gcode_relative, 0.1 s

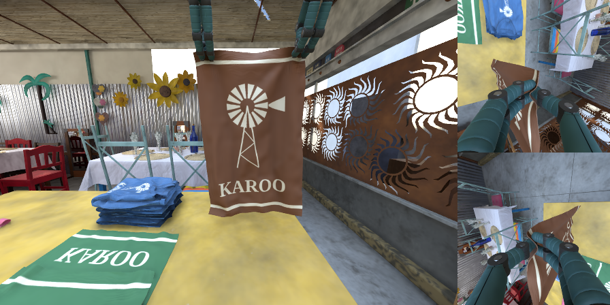R 602 -171 1276, 59 1 -81, -81 -1 -59, 0, tips 0 -4 146, 12 5 147, -12 4 146. L 603 53 1270, 59 0 -81, 81 -1 59, 0, tips 0 3 146, 12 -5 147, -12 -5 148. Base. Head 0 10. Camera 201 0 1097, 98 0 -17, 0 -100 0

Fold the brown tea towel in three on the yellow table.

G4 P0
